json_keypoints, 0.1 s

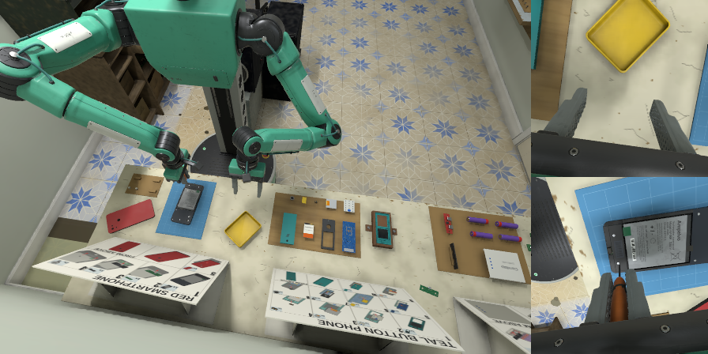R 456 -4 889, 0 -1 -100, 100 -5 0, 15. L 492 237 919, 34 -1 -94, -2 -100 1, 71. Base. Camera 877 368 1751, -48 -8 -88, -14 99 -2
{"right": {"points": [456.7, -3.6, 1008.6, 438.8, -3.6, 888.7, 473.4, -5.1, 888.6]}, "left": {"points": [450.6, 238.5, 1031.2, 490.8, 191.4, 918.7, 492.8, 282.7, 918.3]}, "base": [0.0, 0.0, 0.000]}

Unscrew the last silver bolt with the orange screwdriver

{"right": {"points": [456.9, -4.5, 1007.9, 447.5, 0.4, 887.9, 464.3, -10.4, 887.8]}, "left": {"points": [450.6, 238.4, 1030.6, 490.8, 191.3, 918.2, 492.8, 282.6, 917.7]}}
